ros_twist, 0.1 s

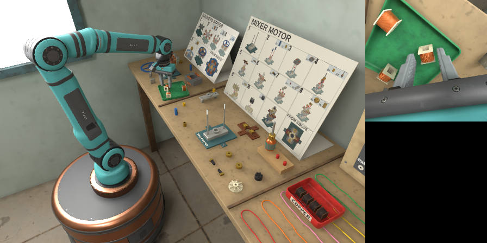R 361 318 45, 0 0 -100, -92 39 0, 38. Camera 545 -952 802, -7 78 -63, 100 3 -7

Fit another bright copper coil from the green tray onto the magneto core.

twist: {linear: {x: 0.005, y: 0.005, z: -0.024}, angular: {x: 0.00, y: 0.00, z: 0.00}}
gripper: {position: 0.038}
